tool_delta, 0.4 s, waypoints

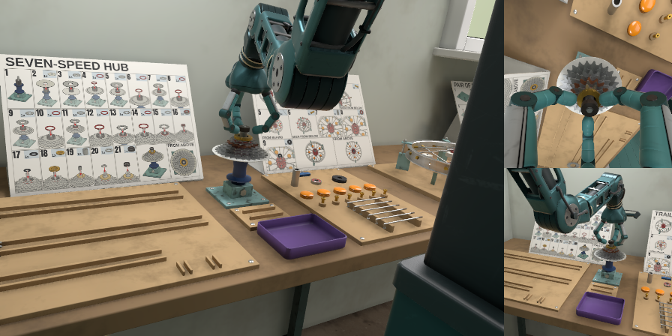R 5 222 903, 0 100 0, 36 0 -93, 38, tips 0 -27 137, 23 14 136, -23 13 136. Base. Camera 367, 4 32 95, 99 -11 0

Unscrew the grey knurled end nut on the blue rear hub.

R501503499500500499478t500513500i490494501m510494501
